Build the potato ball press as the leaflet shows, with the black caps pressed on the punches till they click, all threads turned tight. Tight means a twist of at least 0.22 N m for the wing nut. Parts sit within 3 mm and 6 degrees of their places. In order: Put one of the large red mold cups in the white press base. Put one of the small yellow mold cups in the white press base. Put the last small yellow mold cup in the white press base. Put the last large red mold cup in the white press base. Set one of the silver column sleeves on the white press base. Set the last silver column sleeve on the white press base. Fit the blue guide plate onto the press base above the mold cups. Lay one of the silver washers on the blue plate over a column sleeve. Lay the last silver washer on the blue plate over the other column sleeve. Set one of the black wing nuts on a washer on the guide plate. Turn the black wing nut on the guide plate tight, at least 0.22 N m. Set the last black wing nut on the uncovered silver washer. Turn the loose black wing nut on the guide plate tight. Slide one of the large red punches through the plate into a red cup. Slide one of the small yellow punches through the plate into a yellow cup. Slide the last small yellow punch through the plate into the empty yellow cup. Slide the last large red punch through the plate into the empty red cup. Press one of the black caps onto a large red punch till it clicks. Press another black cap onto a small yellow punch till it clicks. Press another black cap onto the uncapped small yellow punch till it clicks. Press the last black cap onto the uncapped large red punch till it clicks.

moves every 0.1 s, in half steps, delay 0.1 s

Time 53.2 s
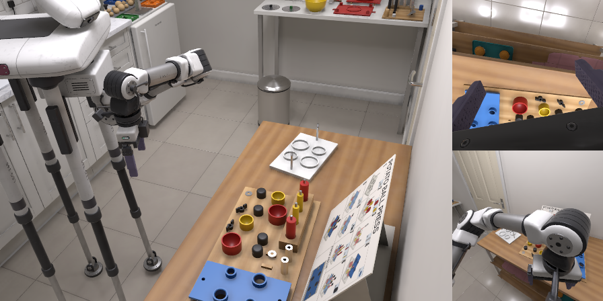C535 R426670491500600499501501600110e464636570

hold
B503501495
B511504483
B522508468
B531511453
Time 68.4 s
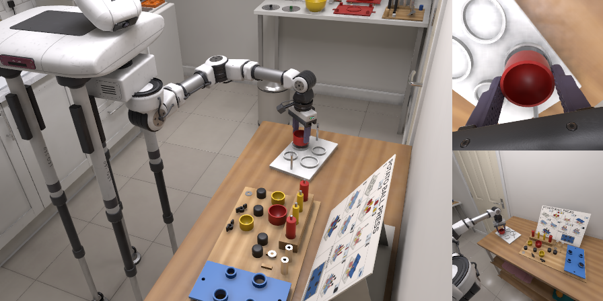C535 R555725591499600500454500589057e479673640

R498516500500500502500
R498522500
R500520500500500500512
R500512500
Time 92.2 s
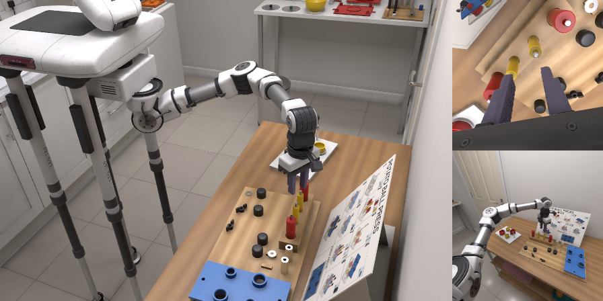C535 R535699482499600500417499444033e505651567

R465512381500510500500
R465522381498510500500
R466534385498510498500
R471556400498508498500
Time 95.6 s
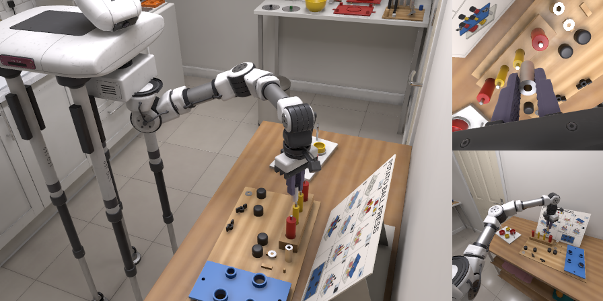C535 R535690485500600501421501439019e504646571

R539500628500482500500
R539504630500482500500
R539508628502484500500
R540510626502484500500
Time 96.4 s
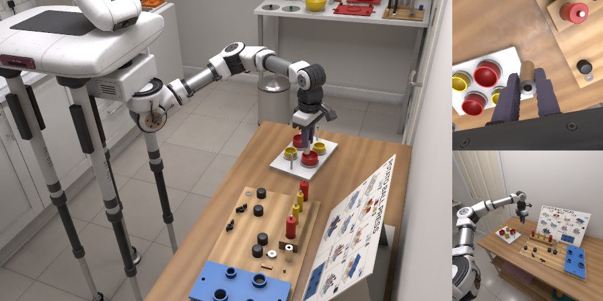C535 R552693540501600501439501421019e495649612

R540514626500484500500
R539514628502484500500
R539512628502484500500
R540512626500484500500
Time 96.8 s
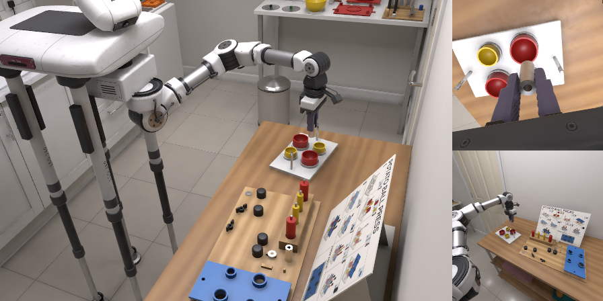C535 R561696568500600501449501414019e489651623

R538514626500484500500
R535514619500484498500
R528512591500488498500
R519512559502492500500
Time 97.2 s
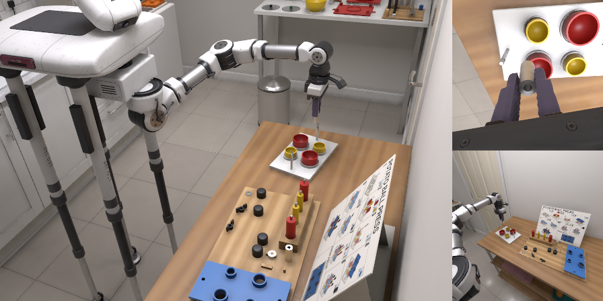C535 R569699594500600501460501408019e486654629

R509508526502496500500
R503502507
hold
hold
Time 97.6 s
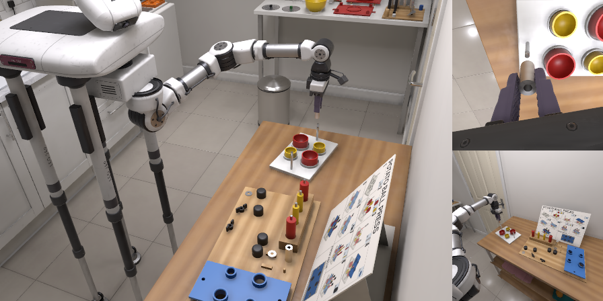C535 R570700600500600501462501407019e486655629

R505510497
R507520495498500502500
R507524495
R507522497
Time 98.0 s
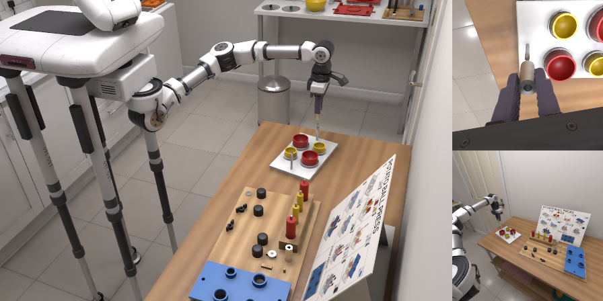C535 R571703599499600500462500407019e487657628

R504518499
R500516498
R500516498
R500518500
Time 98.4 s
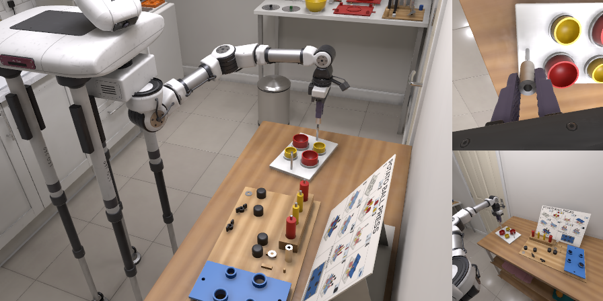C535 R572707599499600500462500407019e487659628

R500518500
R502518500500500502500
R502512500
R500506502
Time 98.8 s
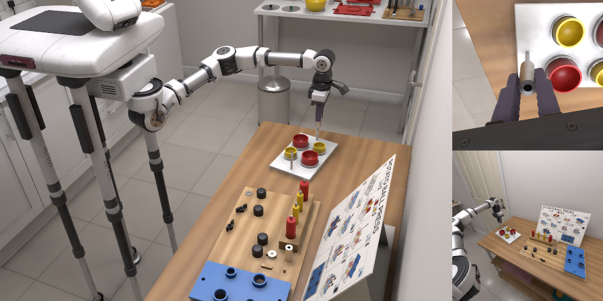C535 R572711599498600500462500407019e488660628

R498500502
hold
R498500498
hold
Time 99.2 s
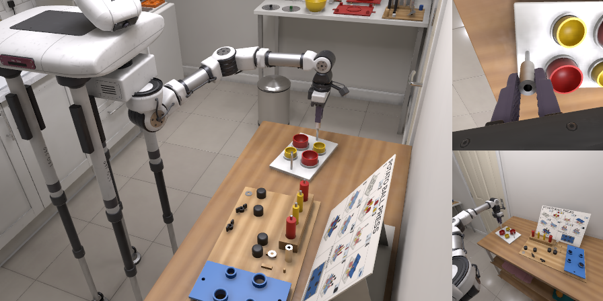C535 R572711599499600500462500407019e487660629

R500502498
hold
R502504498
R500506500
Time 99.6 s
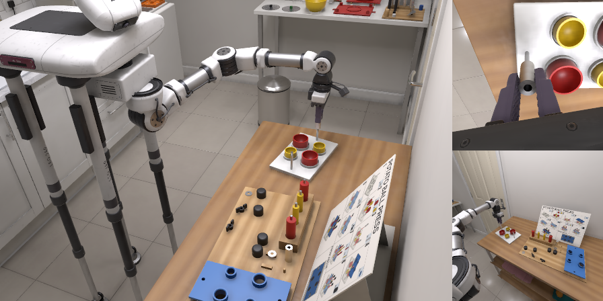C535 R572711599499600501462500407019e488661629

hold
hold
hold
R500514500
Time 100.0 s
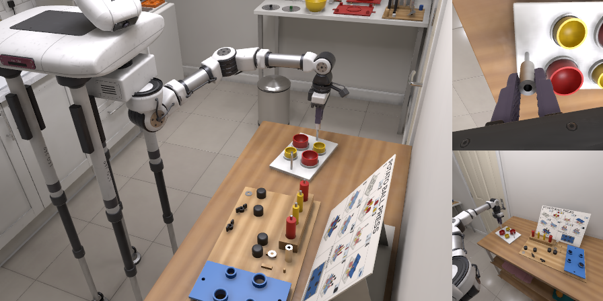C535 R572712599499600500462500407019e488661629

R500528500
R500546500
R500554500
R500550500
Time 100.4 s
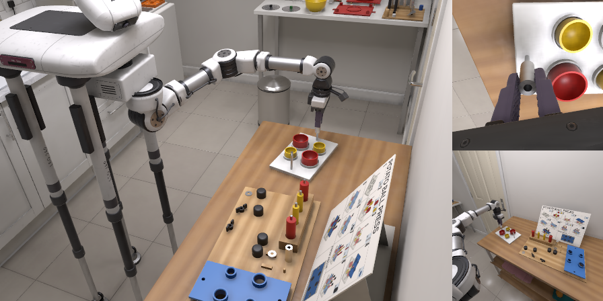C535 R572720599499600501462500407019e488665630

R500536500500500500512
R500518500
hold
R500500500
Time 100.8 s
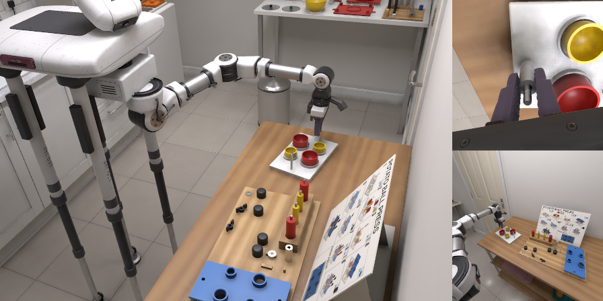C535 R572726599499600501462500407020e488667630

hold
hold
R500496500
R500480500
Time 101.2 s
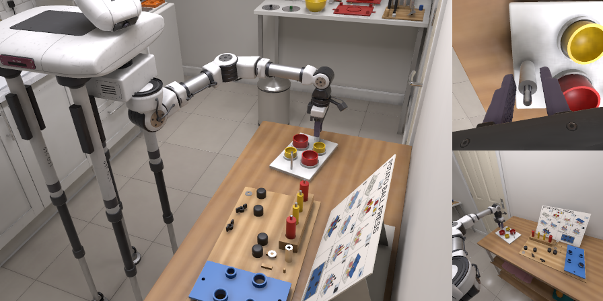C535 R572726599499600501462500407031e488667630

R500456498
R501420496
R500392490500502500500
R503382466500506500500
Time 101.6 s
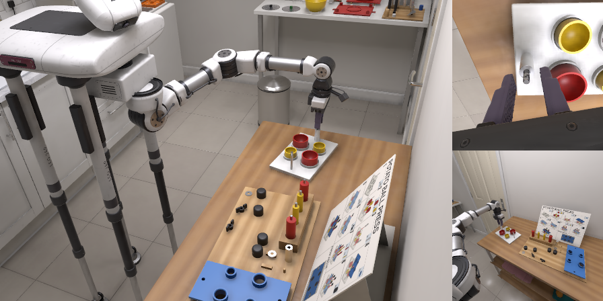C535 R572710598499600501462500408031e488660628

R502392439500512500503
R504416411500518500500
R506442391500520500500
R507468375500522500500
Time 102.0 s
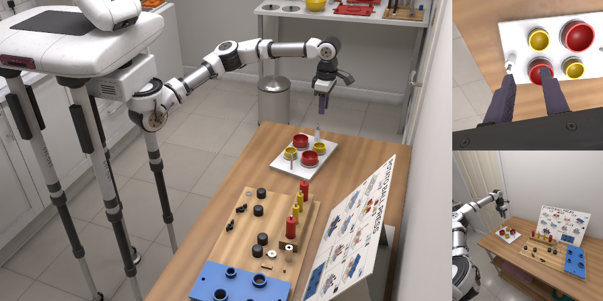C535 R573691580499600500451500413034e493651617

R506486371500524500500
R506500371500524500500
R504508372498524500500
R498514371498526500500
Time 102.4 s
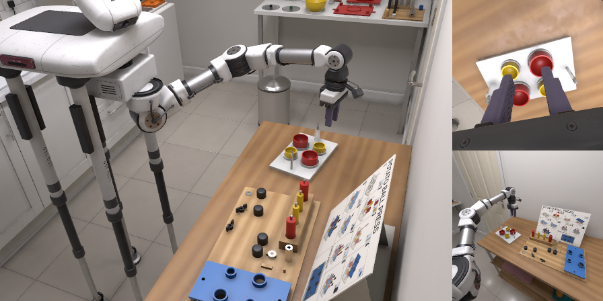C535 R574690552499600500436500423034e501650601

R489514371500526500500
R481512372500526500500
R473512372498526498500
R464512376498526498500
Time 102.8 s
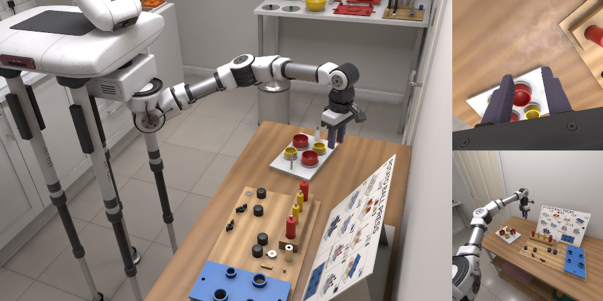C535 R570693524499600500422500437034e505652584

R455512379500526500500
R449512381500524500500
R442514384500524500500
R433512390498526500500
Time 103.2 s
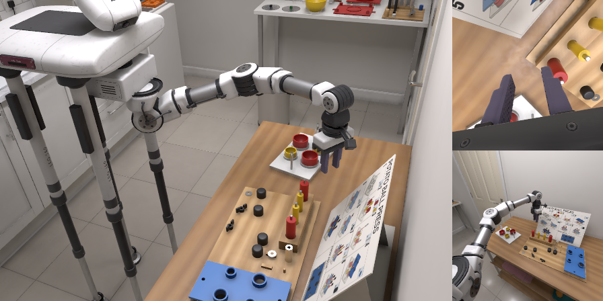C535 R559696498500600501412500453034e506653569

R428512393498526500500
R425516397500524500500
R423522397500524500500
R423532399500524500500
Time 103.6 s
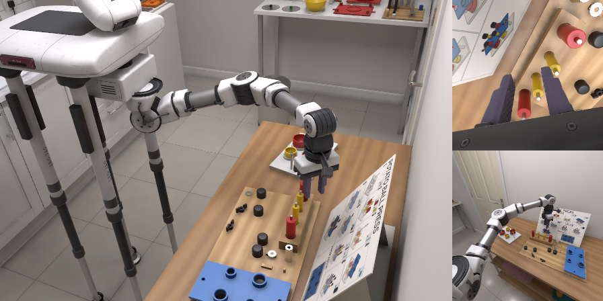C535 R543699475500600501404500470034e505654556

R425544405500522500500
R435562417498520500500
R448576432498516500500
R470572459
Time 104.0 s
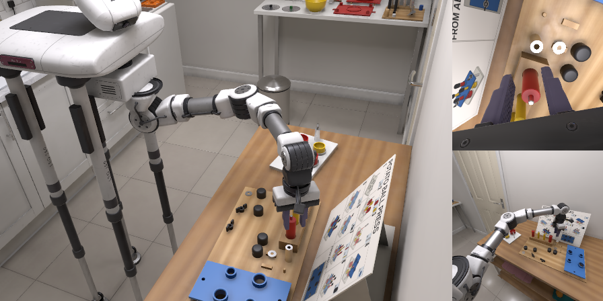C535 R529712457501600500401501485034e504660544

R488554481500504500500
R499528496
hold
hold
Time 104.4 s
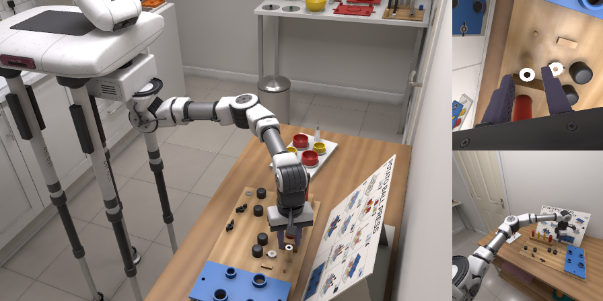C535 R527719455501600501401501487034e504664542

hold
hold
R501516504500500502500
R501534506
R501542504
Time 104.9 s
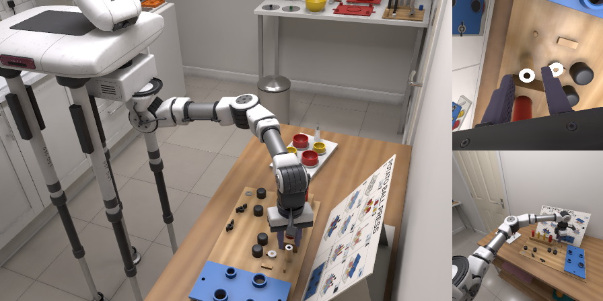C535 R527723455500600500401500487034e504666543

R502538502
R502524502
hold
hold
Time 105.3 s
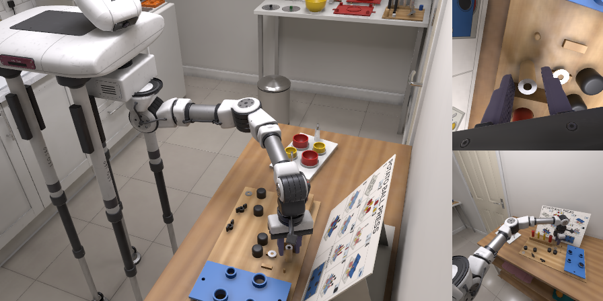C535 R527728456500600500401500487034e505668543

R500500498500500500475
hold
R500500500
hold
hold
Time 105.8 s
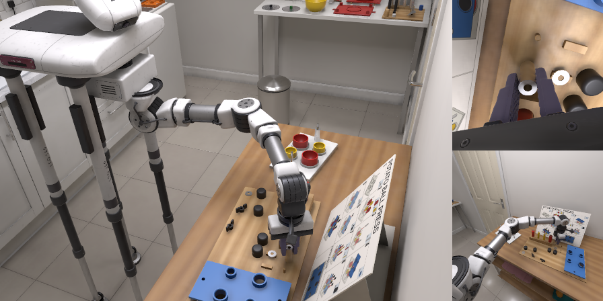C535 R528728456500600500401500487018e505668543

hold
R500496500
R500478500
R500454500
R500424502
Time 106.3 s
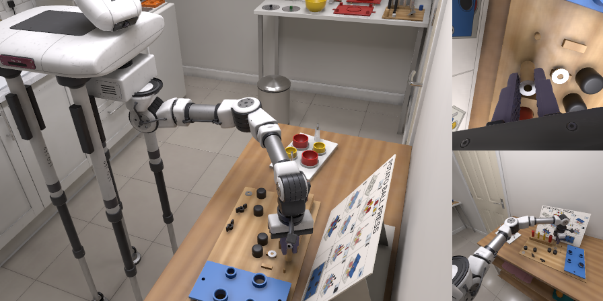C535 R528725456500600500401500487017e504666543

R501402506
R502392521
R505396538
R508410559
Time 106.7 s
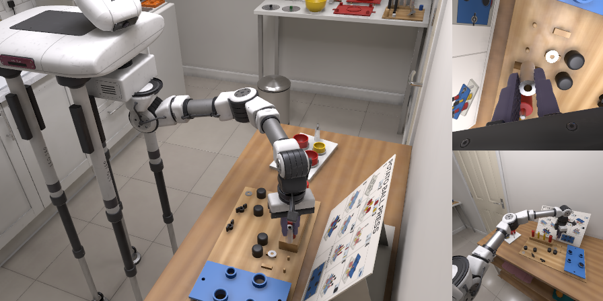C535 R528704459500600500401500487017e503655546

R511426578
R514448593
R514466603e509486596
R515482609e508498602
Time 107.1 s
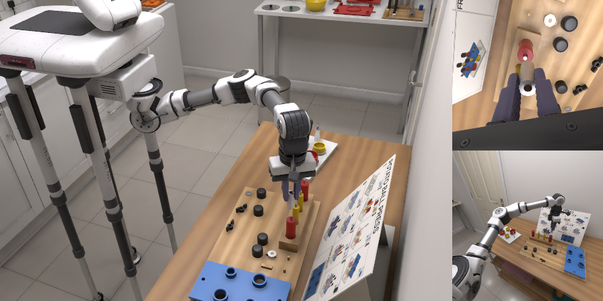C535 R530690476500600500401500487017e505649564

R516494611
R514504611
R515512609
R515516609
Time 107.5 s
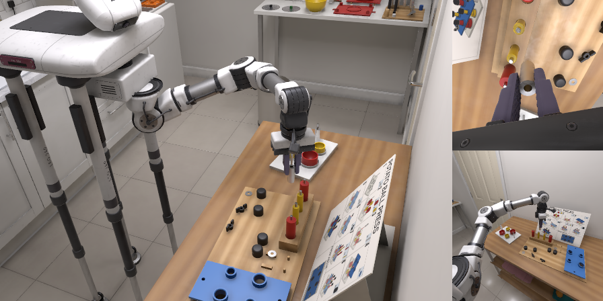C535 R534689500500600500401500487017e504650587

R516518609
R515520609
R515520609
R515520609
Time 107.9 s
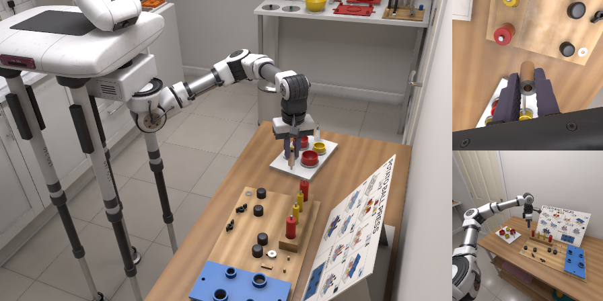C535 R537693524500600500401500487017e499653607

R515520607
R515518607
R514518603
R512518582500500500500
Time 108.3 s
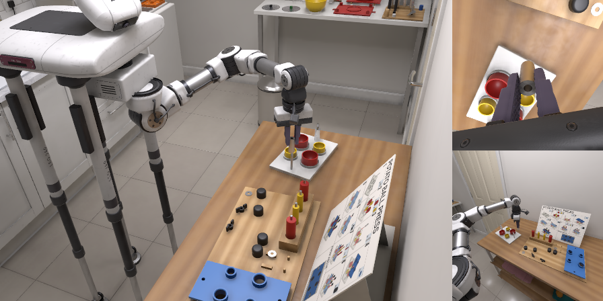C535 R540697547500600500401500487017e491657624

R507514555
R503508527
hold
hold
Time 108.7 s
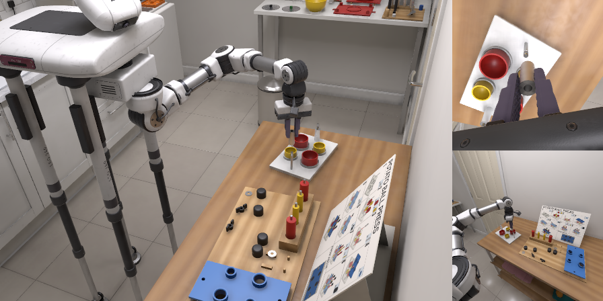C535 R541700558500600500401500487017e487659628

hold
R503512495
R504524489502500500500
R502528488
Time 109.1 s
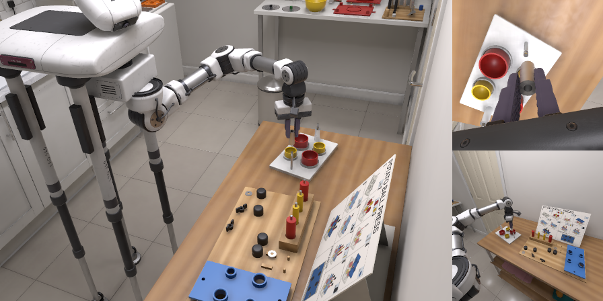C535 R542701557500600500401500487017e488660627

R502524492502500500500
R501518496
R500516498
R500518500
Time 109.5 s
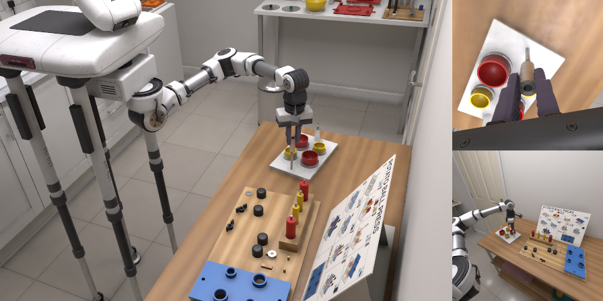C535 R542706555499600502401500487017e489661627

R500518500
R500518500
R502516500
R502512502
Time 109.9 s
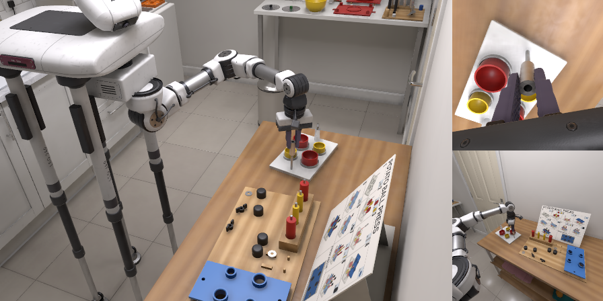C535 R542710555499600502401500487017e489663627

hold
R498502502
R498502500
hold
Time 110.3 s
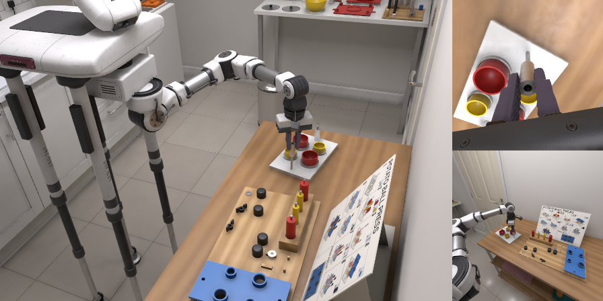C535 R542711555500600502401500487017e489664628

R498502498
R500500498
R502500498
R502504498
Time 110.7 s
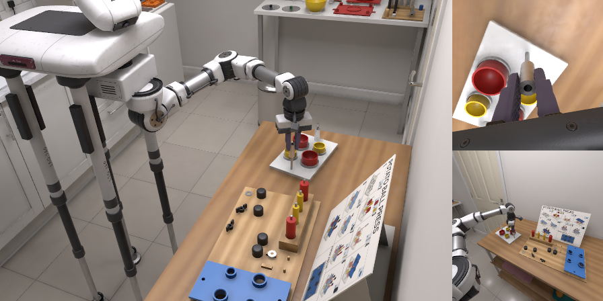C535 R542712555499600502401500487017e490664627

R500506500
hold
R500502500
hold
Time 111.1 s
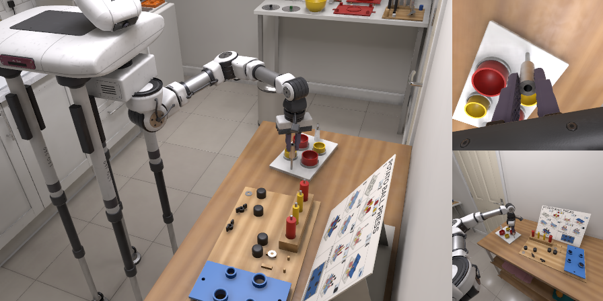C535 R542712555499600502401500487017e490664627

hold
R500514500
R500528500
R500546500
R500554500
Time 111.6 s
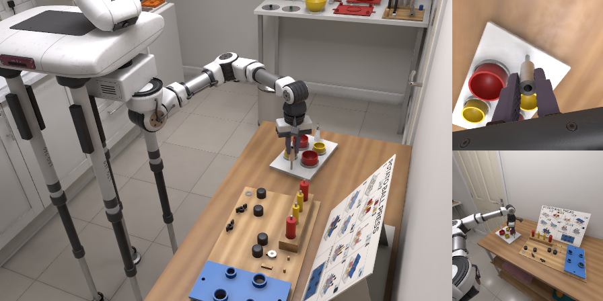C535 R542718555499600502401500487017e490667628

R500548500
R500536500500500500513
R500518500
hold
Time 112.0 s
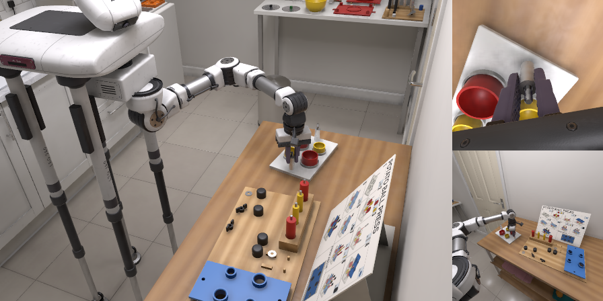C535 R542726555499600502401500487017e490671628

hold
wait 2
R500498500
R500480500
R500456498
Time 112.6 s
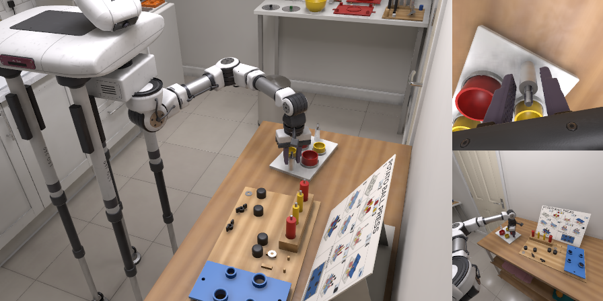C535 R542726555499600502401500487030e490670628

R499422494
R495396485500498500500
R483394456500496500500
R470412425500496500540e525456450
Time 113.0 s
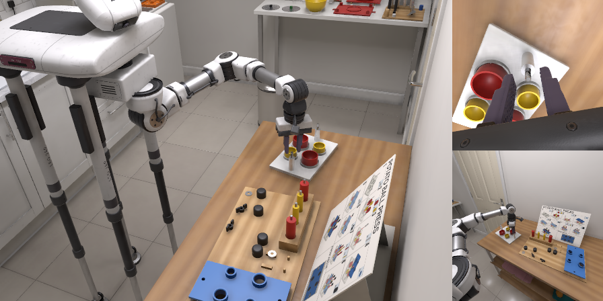C535 R541708553500600502401500486030e491660624

R463440401500494500540
R458464387500494500540
R455482381500494500540
R453496378500492502540
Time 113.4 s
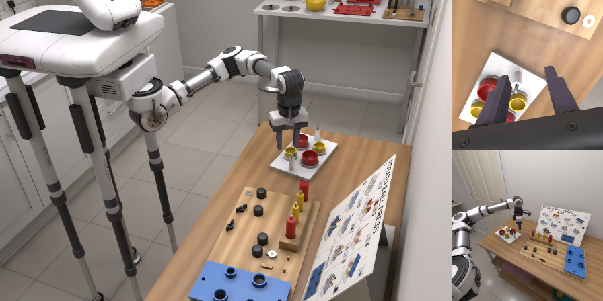C535 R533696531500600502402500482056e498653609

R453506380500492500537
R453512380498492500500
R455516381498492500500
R455520381498494500500
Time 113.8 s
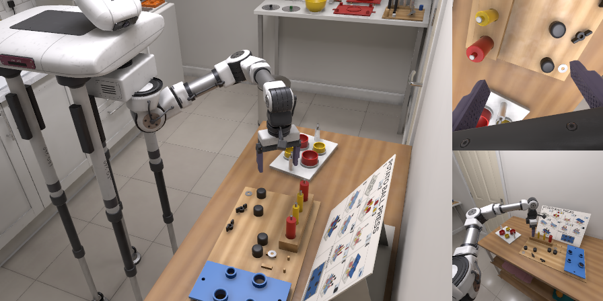C535 R523697504499600501403500476100e504651589

R455522381500494500500
R455524381500492500500
R455526381498492500500
R455526383498494500500
